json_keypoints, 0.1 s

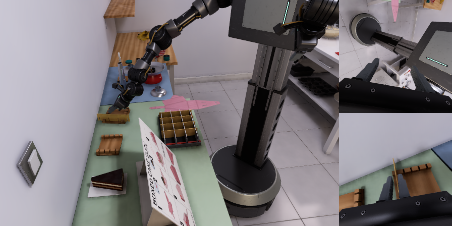R 629 -592 88, 44 -60 -67, -80 -59 0, 14. L 376 202 567, -61 -35 -71, -61 -35 70, 80. Base. Camera 1207 404 851, -59 -55 -59, -67 74 -3
{"right": {"points": [576.6, -520.5, 168.3, 642.9, -582.4, 87.9, 615.8, -602.4, 88.1]}, "left": {"points": [449.3, 243.8, 652.4, 345.2, 184.0, 602.5, 406.7, 219.4, 532.0]}, "base": [0.0, 0.0, 0.000]}

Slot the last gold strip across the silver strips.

{"right": {"points": [575.8, -520.1, 161.0, 642.1, -581.9, 80.7, 615.1, -602.0, 80.8]}, "left": {"points": [449.5, 243.8, 652.3, 345.4, 183.9, 602.4, 406.9, 219.3, 531.9]}, "base": [0.2, 0.0, 0.000]}
